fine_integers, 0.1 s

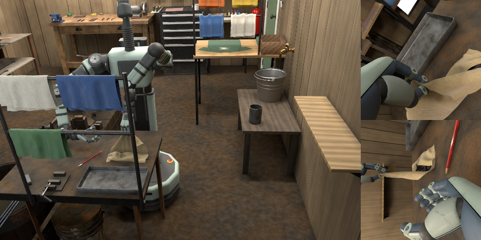R 395 -198 812, -21 87 45, 65 47 -60, 39, tips 13 14 104, 18 65 105, 3 66 105, -11 66 102. L 508 11 859, -4 2 -100, -98 19 5, 0, tips 12 -45 100, 18 -47 106, 3 -45 105, -10 -40 103. Base. Camera 1969 364 1724, -88 -3 -47, -1 100 -4
39500,-19754,81241,-9616,-5773,-5370,3932,1262,1373,10413,1802,6547,10541,328,6585,10547,-1087,6601,10227,50832,1086,85919,19887,-24039,-643,0,1217,-4461,10009,1844,-4675,10559,318,-4466,10502,-1040,-4025,10273,0,0,0

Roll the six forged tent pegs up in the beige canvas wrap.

39498,-19751,81241,-9616,-5773,-5369,3963,1250,1377,10414,1796,6481,10543,331,6594,10545,-1084,6620,10229,50981,1082,85951,19881,-24041,-643,0,1616,-6073,8981,1634,-2802,9659,412,-3621,10043,-1035,-3995,10261,3,2,1
